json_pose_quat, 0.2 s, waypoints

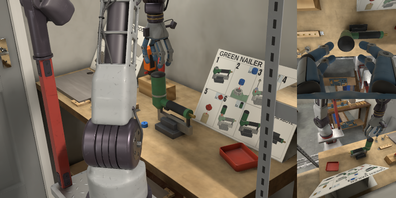R 715 364 265, 0 0 -100, -1 -100 0, 57, tips 18 -36 147, 18 37 146, -18 37 146, -18 -37 146. Camera -124 -750 744, 53 74 -41, 80 -60 -6
{"arm": {"position": [0.715, 0.364, 0.265], "rotation": [0.002, 1.000, -0.007, -0.002], "gripper": 0.057, "thumb": [0.018, -0.036, 0.147], "index": [0.018, 0.037, 0.146], "middle": [-0.018, 0.037, 0.146], "ring": [-0.018, -0.037, 0.146]}}

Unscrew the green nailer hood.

{"arm": {"position": [0.715, 0.363, 0.241], "rotation": [0.001, 1.000, -0.006, -0.001], "gripper": 0.055, "thumb": [0.018, -0.034, 0.147], "index": [0.018, 0.035, 0.146], "middle": [-0.018, 0.035, 0.146], "ring": [-0.018, -0.035, 0.146]}}
